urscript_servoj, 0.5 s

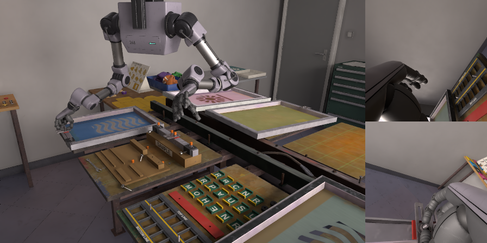R joints -21 7 103 -28 -68 73, 316 -396 37, -1 1 -100, 47 -88 -1, 3, tips 15 33 108, 22 58 109, 5 44 64, -12 42 57, -27 39 52. L joints -24 35 132 -10 -51 4, 427 413 282, 42 53 -74, -90 36 -26, 96, tips 15 12 123, 26 -105 124, 5 -106 125, -16 -106 122, -40 -102 103. Torso joints 707. Base. Camera 1361 842 668, -84 -40 -36, -43 90 0
servoj([-0.3627, 0.1240, 1.7996, -0.4963, -1.1944, 1.2724]) # right
rq_move(247) # right
set_thumb([0.015, 0.033, 0.108]) # right
set_index([0.022, 0.058, 0.109]) # right
set_middle([0.005, 0.044, 0.064]) # right
set_ring([-0.012, 0.042, 0.057]) # right
set_little([-0.027, 0.039, 0.052]) # right
servoj([-0.4167, 0.6123, 2.3067, -0.1826, -0.8984, 0.0667]) # left
rq_move(0) # left
set_thumb([0.015, 0.012, 0.123]) # left
set_index([0.026, -0.105, 0.124]) # left
set_middle([0.005, -0.106, 0.125]) # left
set_ring([-0.016, -0.106, 0.122]) # left
set_little([-0.040, -0.102, 0.103]) # left
set_torso([0.707])
set_base([0.000, 0.000, 0.0000])

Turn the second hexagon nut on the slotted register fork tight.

servoj([-0.5288, 0.4643, 1.9070, 0.2216, -0.7243, 0.3116]) # right
rq_move(245) # right
set_thumb([0.016, 0.033, 0.108]) # right
set_index([0.022, 0.059, 0.109]) # right
set_middle([0.005, 0.043, 0.072]) # right
set_ring([-0.012, 0.040, 0.065]) # right
set_little([-0.027, 0.037, 0.059]) # right
servoj([-0.4158, 0.6105, 2.3062, -0.1838, -0.8981, 0.0649]) # left
